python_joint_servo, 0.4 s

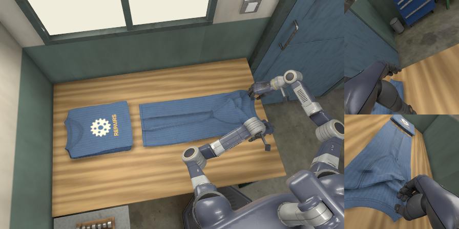R joints 37 75 -78 46 106 -75 -73, 609 -225 86, -1 0 -100, 25 97 0, 13, tips 15 33 124, 21 61 126, 4 61 125, -12 62 122, -28 64 109. L joints -8 52 -59 84 49 -74 -5, 392 -183 89, -1 2 -100, -22 98 3, 96, tips 15 12 123, 21 -104 125, 4 -106 126, -13 -107 122, -28 -103 103. Torso joints 519. Base. Camera 83 357 1314, 38 -8 -92, -18 -98 2
right.servo_j([0.644, 1.309, -1.359, 0.809, 1.851, -1.313, -1.266])
right.gripper.move(0.013)
right.move_thumb(0.015, 0.033, 0.124)
right.move_index(0.021, 0.061, 0.126)
right.move_middle(0.004, 0.061, 0.125)
right.move_ring(-0.012, 0.062, 0.122)
right.move_little(-0.028, 0.064, 0.109)
left.servo_j([-0.132, 0.907, -1.030, 1.461, 0.856, -1.294, -0.085])
left.gripper.move(0.096)
left.move_thumb(0.015, 0.012, 0.123)
left.move_index(0.021, -0.104, 0.125)
left.move_middle(0.004, -0.106, 0.126)
left.move_ring(-0.013, -0.107, 0.122)
left.move_little(-0.028, -0.103, 0.103)
torso.move(0.519)
base.move(0.000, 0.000, 0.000)

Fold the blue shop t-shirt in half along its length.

right.servo_j([0.613, 1.314, -1.343, 0.742, 1.872, -1.396, -1.397])
right.move_thumb(0.015, 0.033, 0.125)
right.move_index(0.021, 0.060, 0.126)
left.servo_j([-0.247, 0.958, -1.022, 1.319, 0.915, -1.225, -0.177])
left.move_thumb(0.015, 0.013, 0.123)
left.move_index(0.021, -0.106, 0.125)
left.move_middle(0.005, -0.107, 0.125)
left.move_little(-0.028, -0.104, 0.102)
